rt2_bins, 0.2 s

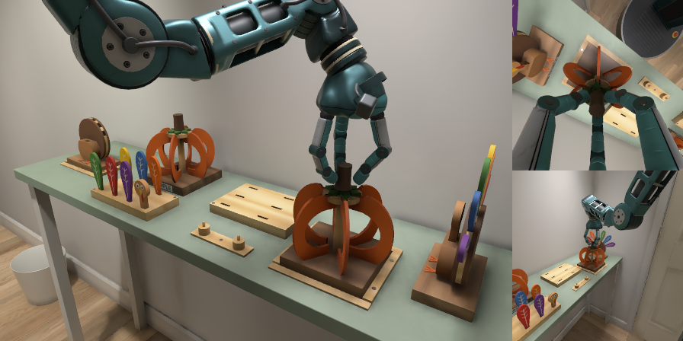R 493 -185 166, -1 1 -100, -19 98 1, 29, tips 0 -24 153, 19 11 152, -20 11 152. Base. Camera 18 -446 381, 68 63 -37, 68 -73 -1

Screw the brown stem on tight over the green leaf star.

0 128 128 128 128 128 209 217 128 135 128 123 125 128 129 127 128 128 128 128
